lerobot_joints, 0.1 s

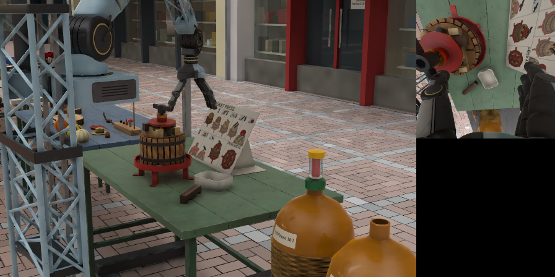R joints -29 47 0 96 -1 37 44, 674 346 310, 0 0 -100, 97 -24 0, 152, tips 0 -92 176, 30 91 178, 0 91 178, -30 91 178. Torso joints 702. Camera -624 -1579 707, 57 79 -23, 81 -58 -1
{"j1.pos": -29.2, "j2.pos": 47.0, "j3.pos": 0.4, "j4.pos": 96.2, "j5.pos": -0.6, "j6.pos": 37.0, "j7.pos": 44.0, "grip.pos": 100, "thumb_x.pos": 0.0, "thumb_y.pos": -92.4, "thumb_z.pos": 175.9, "index_x.pos": 30.3, "index_y.pos": 90.8, "index_z.pos": 178.2, "middle_x.pos": 0.0, "middle_y.pos": 90.6, "middle_z.pos": 178.3, "ring_x.pos": -30.3, "ring_y.pos": 91.1, "ring_z.pos": 178.1, "t1.pos": 701.5}

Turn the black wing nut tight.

{"j1.pos": -31.6, "j2.pos": 44.5, "j3.pos": 0.1, "j4.pos": 102.1, "j5.pos": -0.4, "j6.pos": 33.8, "j7.pos": 45.9, "grip.pos": 100, "thumb_x.pos": 0.0, "thumb_y.pos": -92.9, "thumb_z.pos": 175.7, "index_x.pos": 30.3, "index_y.pos": 91.6, "index_z.pos": 178.1, "middle_x.pos": 0.0, "middle_y.pos": 91.0, "middle_z.pos": 178.5, "ring_x.pos": -30.3, "ring_y.pos": 90.8, "ring_z.pos": 178.2, "t1.pos": 701.4}
